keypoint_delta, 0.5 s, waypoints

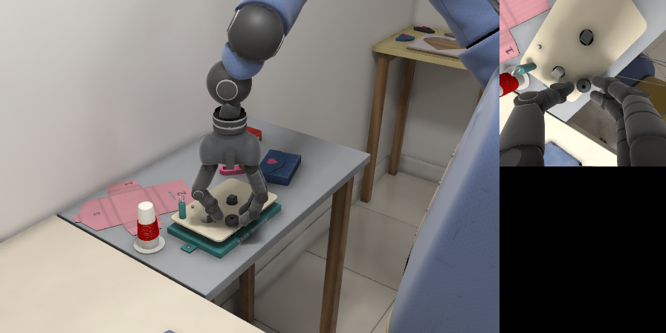R -32 583 861, 0 100 1, 100 0 3, 29, tips 0 -26 177, 15 25 178, -15 25 178. Camera 653, 0 49 87, 100 -1 0

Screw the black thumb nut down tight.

R501500497523500456480499545t500500500i500500500m500500500
